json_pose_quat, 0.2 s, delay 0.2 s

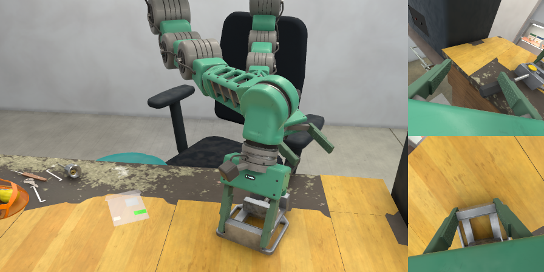R 658 -576 23, 11 -32 -94, -95 -32 0, 72. L 589 -269 49, 93 -19 -31, -20 -98 0, 104. Base. Camera 1013 -986 496, -67 59 -45, 66 75 0
{"right": {"position": [0.658, -0.576, 0.023], "rotation": [0.101, 0.799, -0.576, 0.140], "gripper": 0.072}, "left": {"position": [0.589, -0.269, 0.049], "rotation": [0.058, 0.807, -0.080, 0.583], "gripper": 0.104}, "base": [0.000, 0.000, 0.000]}

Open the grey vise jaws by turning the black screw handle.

{"right": {"position": [0.657, -0.574, 0.017], "rotation": [0.101, 0.798, -0.578, 0.139], "gripper": 0.062}, "left": {"position": [0.644, -0.248, 0.021], "rotation": [0.054, 0.807, -0.081, 0.583]}}
